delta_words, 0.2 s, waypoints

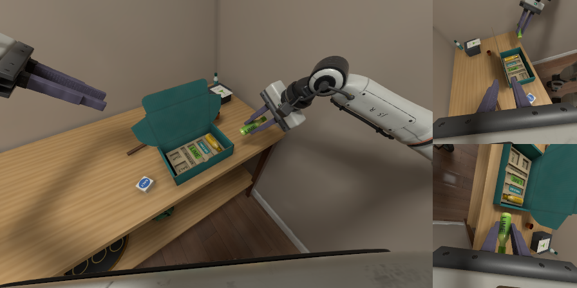R 126 359 384, -40 85 34, -52 -51 68, 29. L -296 207 320, 59 74 33, 44 5 -90, 34. Base. Head -4 50. Camera 508, 0 77 64, 100 0 0

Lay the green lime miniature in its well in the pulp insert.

R left 23 up 9 near 31 tipnear 9 cw 14 tipleft 5 close 6 L right 0 tipaway 0 B500500500
